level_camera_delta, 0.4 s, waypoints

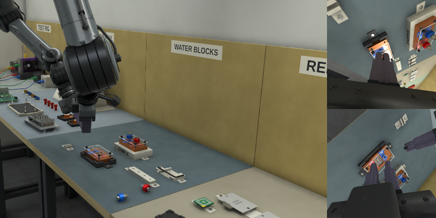R -241 365 1156, -14 86 48, -18 -50 84, 17. L -272 405 1279, 45 84 -29, 89 -43 14, 2. Base. Camera 505, 1 25 97, 100 -3 0

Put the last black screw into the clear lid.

R492509511532454474500 L507493432464464494498 B500500500
